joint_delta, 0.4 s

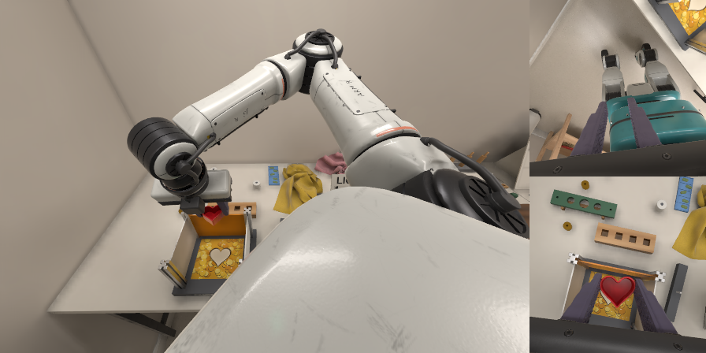R joints 112 41 -107 128 -93 92 133, 391 -208 201, 23 -26 -94, -75 -66 0, 54. L joints 107 32 -80 115 131 -101 -89, 259 94 314, -34 0 -94, 0 -100 0, 34. Torso joints 390. Base. Head -53 42. Camera 120 -67 566, 45 -59 -67, -80 -60 0

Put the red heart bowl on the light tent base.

R434423466492449470619494 L500501500500500500500500
